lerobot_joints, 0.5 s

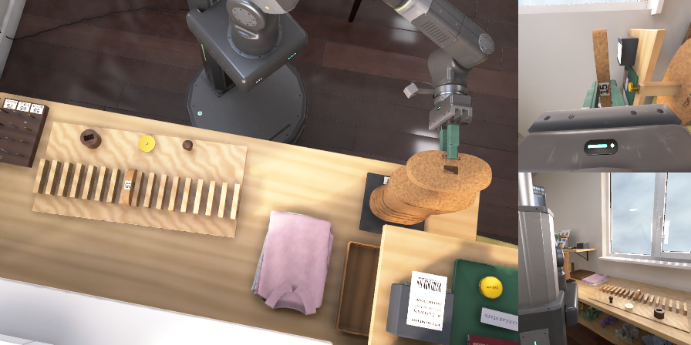R joints -24 37 76 81 -71 21, 686 45 503, 72 -70 1, -3 -5 -100, 20. Torso joints 533. Base. Camera 623 -439 1478, -16 14 -98, 62 78 1
{"j1.pos": -24.4, "j2.pos": 36.9, "j3.pos": 76.0, "j4.pos": 80.7, "j5.pos": -70.7, "j6.pos": 21.1, "grip.pos": 18, "t1.pos": 532.6, "forward.pos": 0.0, "left.pos": 0.0, "turn_left.pos": 0.0}

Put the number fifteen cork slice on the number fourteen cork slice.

{"j1.pos": -25.6, "j2.pos": 45.3, "j3.pos": 67.9, "j4.pos": 84.1, "j5.pos": -76.6, "j6.pos": 23.9, "grip.pos": 0, "t1.pos": 532.6, "forward.pos": -0.1, "left.pos": -0.1, "turn_left.pos": 0.0}
